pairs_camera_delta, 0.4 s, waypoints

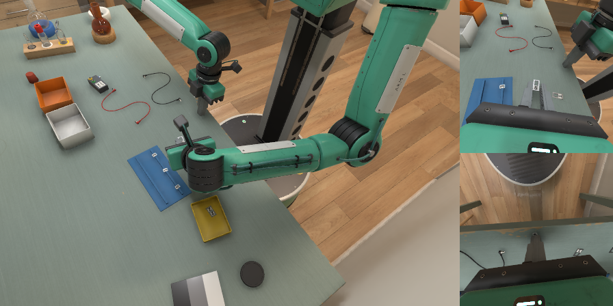R -88 -131 830, -21 63 75, 64 67 -38, 0. L -125 -30 717, -37 -31 88, 92 -27 29, 15. Camera 631, 9 -56 -82

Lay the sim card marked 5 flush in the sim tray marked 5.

R: position x=+12 y=-5 z=+9 rotation rx=-0.6 ry=+3.8 rz=+5.2 | L: position x=+0 y=+1 z=+0 grip=-6
